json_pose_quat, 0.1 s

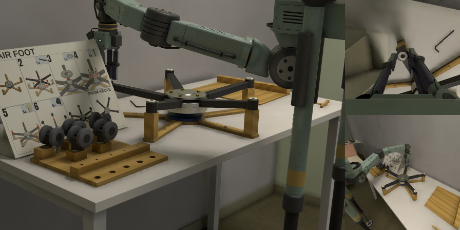R 872 46 141, 0 0 -100, 13 -99 0, 29. Base. Camera -487 1323 513, 62 -74 -26, -76 -65 3
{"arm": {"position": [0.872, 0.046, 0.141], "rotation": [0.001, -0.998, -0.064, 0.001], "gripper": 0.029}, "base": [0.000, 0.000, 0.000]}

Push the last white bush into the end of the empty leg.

{"arm": {"position": [0.872, 0.047, 0.147], "gripper": 0.001}}
